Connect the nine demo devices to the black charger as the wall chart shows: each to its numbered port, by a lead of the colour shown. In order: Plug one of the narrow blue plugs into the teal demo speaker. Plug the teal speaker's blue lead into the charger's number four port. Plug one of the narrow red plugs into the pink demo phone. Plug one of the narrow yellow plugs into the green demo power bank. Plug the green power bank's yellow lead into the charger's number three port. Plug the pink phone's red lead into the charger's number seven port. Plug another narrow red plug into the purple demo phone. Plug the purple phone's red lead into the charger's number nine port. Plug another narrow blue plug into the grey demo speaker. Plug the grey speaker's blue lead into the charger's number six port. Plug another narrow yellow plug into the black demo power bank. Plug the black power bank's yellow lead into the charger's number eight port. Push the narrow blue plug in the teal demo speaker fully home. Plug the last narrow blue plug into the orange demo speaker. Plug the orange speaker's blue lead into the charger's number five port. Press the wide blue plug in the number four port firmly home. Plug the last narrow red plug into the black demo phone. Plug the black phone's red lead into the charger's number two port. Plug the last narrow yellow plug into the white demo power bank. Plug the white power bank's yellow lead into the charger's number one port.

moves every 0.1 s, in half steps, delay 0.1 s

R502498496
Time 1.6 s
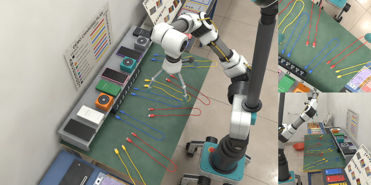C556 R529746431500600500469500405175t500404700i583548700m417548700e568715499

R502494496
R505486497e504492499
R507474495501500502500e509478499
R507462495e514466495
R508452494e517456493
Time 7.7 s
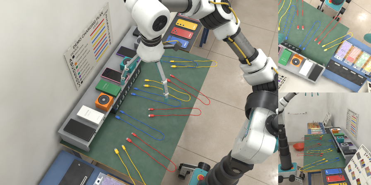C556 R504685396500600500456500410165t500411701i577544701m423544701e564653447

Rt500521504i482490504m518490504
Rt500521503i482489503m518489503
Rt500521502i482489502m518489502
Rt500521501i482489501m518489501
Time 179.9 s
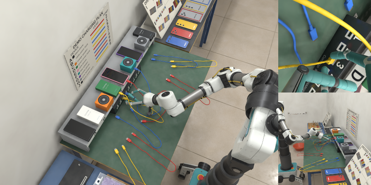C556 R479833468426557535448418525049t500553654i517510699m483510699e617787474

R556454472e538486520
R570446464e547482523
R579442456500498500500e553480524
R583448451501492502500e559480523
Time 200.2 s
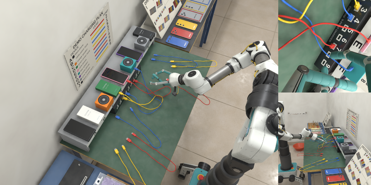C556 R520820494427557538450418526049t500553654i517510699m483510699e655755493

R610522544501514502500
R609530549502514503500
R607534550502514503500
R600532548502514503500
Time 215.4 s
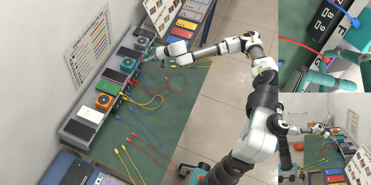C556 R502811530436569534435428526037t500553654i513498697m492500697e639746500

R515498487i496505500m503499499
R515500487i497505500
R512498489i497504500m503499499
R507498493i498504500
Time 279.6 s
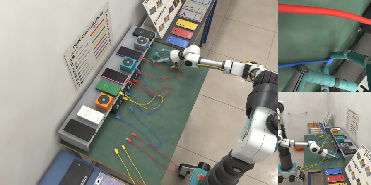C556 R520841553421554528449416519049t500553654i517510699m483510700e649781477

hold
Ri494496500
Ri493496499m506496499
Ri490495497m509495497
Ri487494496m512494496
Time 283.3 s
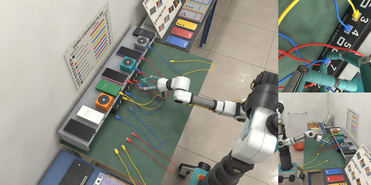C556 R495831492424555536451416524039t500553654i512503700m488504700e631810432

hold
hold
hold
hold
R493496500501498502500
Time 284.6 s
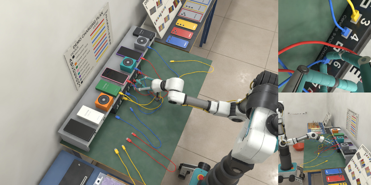C556 R489832493423553535452415523039t500553654i512502700m488503700e627809433

R488496503
R489498502
hold
R498498497
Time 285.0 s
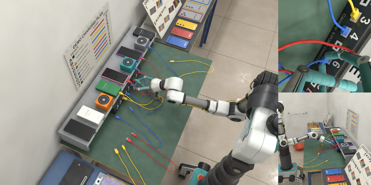C556 R488832494423553535452415523039t500553654i511500699m487501700e626809433

R504496495
R504496495
R504498495
R502498496
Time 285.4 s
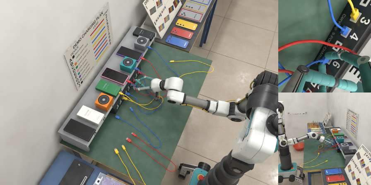C556 R488832493423553535452415523039t500553654i511501699m487502700e626809433

hold
hold
Ri507504500m493504500
Ri506504499
Ri506503498m493504499
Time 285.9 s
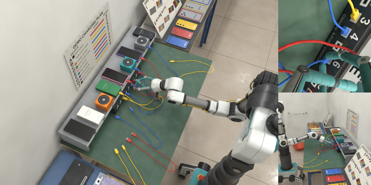C556 R488832493423553535452415523042t500553654i513503699m485504700e626809433

Ri504503500m497502500
Ri500503501m502501500
Rm504501500
Ri498502501m504501500
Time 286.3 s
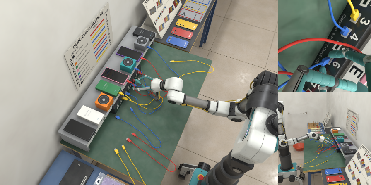C556 R488832493423553535452415523049t500553654i517507699m481507700e626809433

hold
Ri499501500
hold
hold
R505498497501498497500
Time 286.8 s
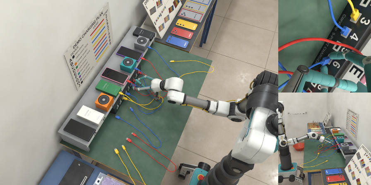C556 R488832493423553535452415523047t500553654i516508699m484508700e626809433

R509498496499496496500
R513498498498496494500
R515498497498496494500
R513502498498496494500
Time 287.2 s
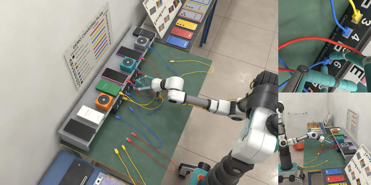C556 R490832493424555534450417523047t500553654i515509699m484508700e628809435

R511504498499496496500
hold
Rm500501500
hold
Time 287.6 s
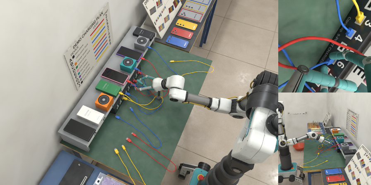C556 R491833493424557532447418522046t500553654i515509699m484508700e629808437

hold
Ri494497499m507496498
hold
Ri494497498m506496498
Ri494497498m506497498
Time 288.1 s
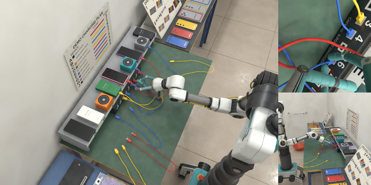C556 R491833493424557532447418522039t500553654i511506699m489506699e629808437

Ri493497498m506497498
hold
hold
Ri494499498m507498498
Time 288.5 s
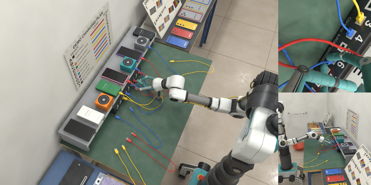C556 R491833493424557532447418522038t500553654i510504698m489505699e629808437

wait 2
R501498497
R499498496500502500500
R498498494500504500500
R497496495500506500500
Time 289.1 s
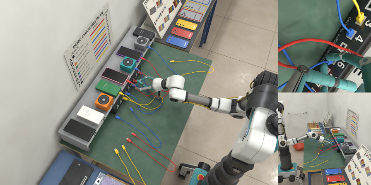C556 R491834493425557533448418523038t500553654i510504698m489505699e629808436

R495496493
R495496493500504500500
R493496497500504500500
R492494498
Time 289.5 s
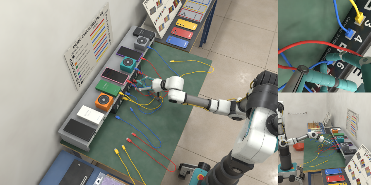C556 R491833492426557535448418525038t500553654i510503698m489503699e627809434

R488494501
R487492502
R483492504
R483490504i495504500m507503499
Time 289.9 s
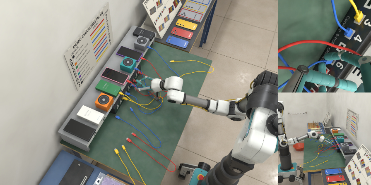C556 R490833493426558535448418525037t500553654i509499697m488499698e625809434

R482490505i496506500m507505499
R481490504i497507501m506507500
R481492504501500502500m504507501
hold
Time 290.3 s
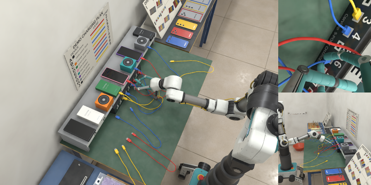C556 R488832494427558535448418525038t500553654i509499696m488497697e624809435

hold
hold
R492498498
R494500495
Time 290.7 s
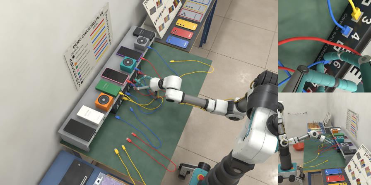C556 R488832494427558536448418525038t500553654i510502698m487497697e623809435

R494498492i496503499
R492496491i496501499
R487494495i496500499m506507501
R486494497
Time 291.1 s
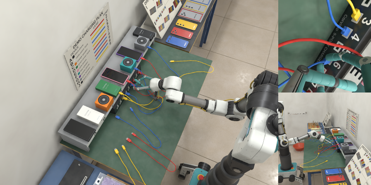C556 R488832493427558536448418525039t500553654i509503698m486497697e623809434

R486494497i497500499m506506500
Ri498500500m505507501
hold
hold
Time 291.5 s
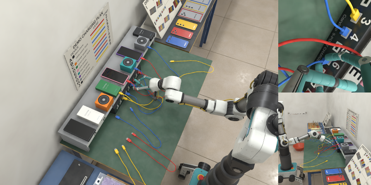C556 R487832493427558536448418525039t500553654i509502698m486494696e623809434

hold
R498498497
R505502497
R511504498
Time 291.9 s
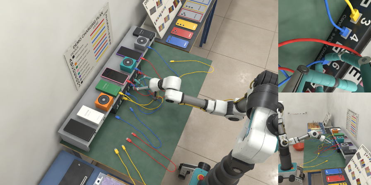C556 R488832493426558536448418525039t500553654i509503698m486496697e623809434

R515506497
Ri496498498m505504500
Ri495498498m505501499
Rm503498499
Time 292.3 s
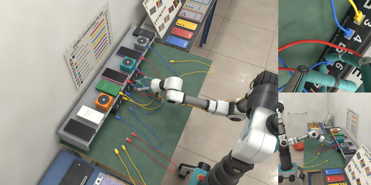C556 R489833493426557535448418525037t500553654i509503698m488503699e625809434

Ri497501500
Rm504498499
Ri498502500
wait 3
R502498499
hold
hold
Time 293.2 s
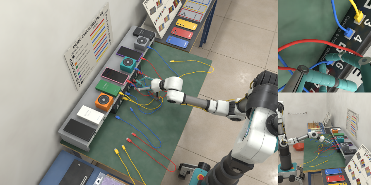C556 R490833493426557535448418525037t500553654i509504698m489502698e626809434

Rm502500499
Ri506504499m494504499
Ri505503498m495503498
Ri505503498m493503499
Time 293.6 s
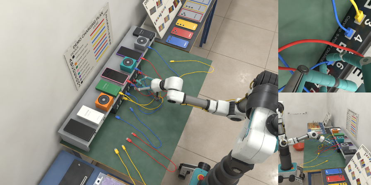C556 R490834493426557535448418525042t500553654i513506697m486504697e626809434

Ri506503501m495504501
Ri504503503m498504503
Rm500504503
hold
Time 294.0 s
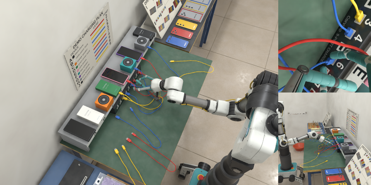C556 R490834493426557535448418525050t500553654i518509699m482508699e626809434

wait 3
R500498500500498500500
R501498502500496500500
R502500503500494500500
R504500502500494500500m499501500
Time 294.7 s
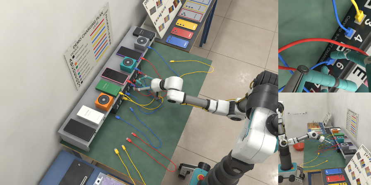C556 R490834493425557534448418524049t500553654i518510699m484509699e627809435

Rm498502500
Rm496503500
R499500498500498500500m494503501
R499498498m493502502
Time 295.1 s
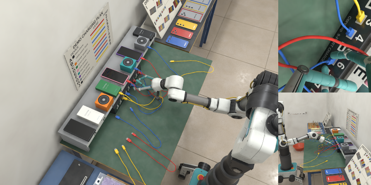C556 R490834493425557533448418523049t500553654i518510699m484510698e628808437

R500498500m495501502
R500498500m495500501
Ri494497499m502498501
Rm504497500
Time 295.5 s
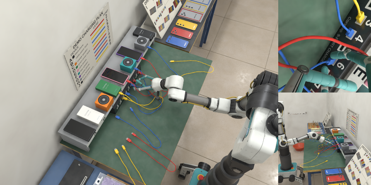C556 R490834493425557532448418523049t500553654i517510699m483509699e628808437

Ri495497499
Ri495497499
Ri495497499
hold
hold
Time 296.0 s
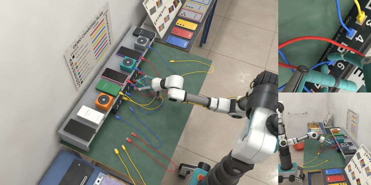C556 R490834493425557532447418523040t500553654i511505698m487507699e628808437

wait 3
R505498497
R509498496
hold
hold
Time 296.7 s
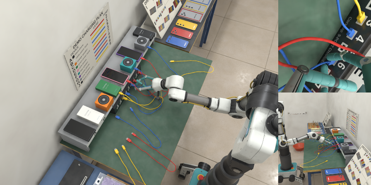C556 R491834493425557532447418523040t500553654i509505698m487507699e629808437

hold
hold
Ri495498499m506497499
hold
Ri495498499m506497499
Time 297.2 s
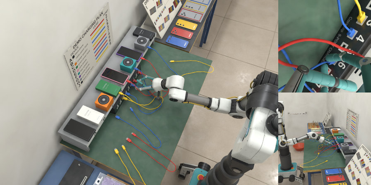C556 R491834493425557532447418523036t500553654i508504698m490505698e629808437

Ri494497498m506497498
Ri494497498m506497498
Ri493497498m507497497
Ri492498497m508497497
hold
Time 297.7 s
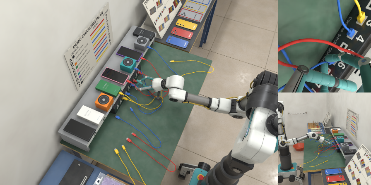C556 R491834493425557532447418523033t500553654i507503698m493504698e629808437

Ri491499497
Rm508498497
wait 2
R499496496502502499500i490495497m511495497
Ri489495496m511494496
R498496494500504500500i488495496m512494495
R498496494500504500500i486497495m514495494
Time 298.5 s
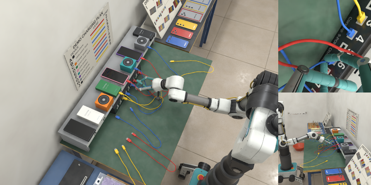C556 R491834493425557533447418523031t500553654i506501698m494501698e628809436

R497494492500504500500i484498494m515497494
R495494493500504500500i484499494m516499494
R494492495500504500500
R492492498
